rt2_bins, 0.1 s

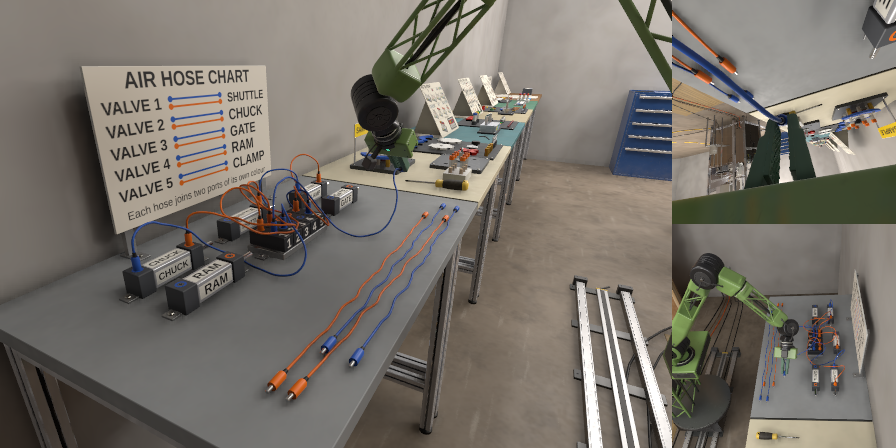R 762 -285 117, -11 -68 -72, 99 -15 0, 11. Base. Camera 472 703 371, 41 -83 -37, -90 -44 1

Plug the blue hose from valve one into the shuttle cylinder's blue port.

0 137 143 137 141 125 122 255 128 128 128
